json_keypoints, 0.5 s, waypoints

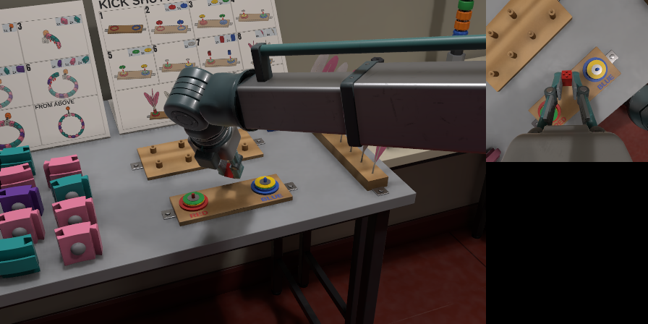R 714 367 53, 41 -34 -85, -65 -76 -1, 16. Base. Camera -84 603 585, 81 -26 -53, -33 -94 -3
{"arm": {"points": [664.5, 407.9, 154.2, 725.7, 380.8, 52.9, 701.9, 353.4, 52.4]}, "base": [0.0, 0.0, 0.000]}

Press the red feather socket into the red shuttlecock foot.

{"arm": {"points": [570.8, 443.8, 104.5, 681.2, 451.3, 57.0, 680.7, 431.3, 56.9]}, "base": [-0.5, 0.0, 0.000]}
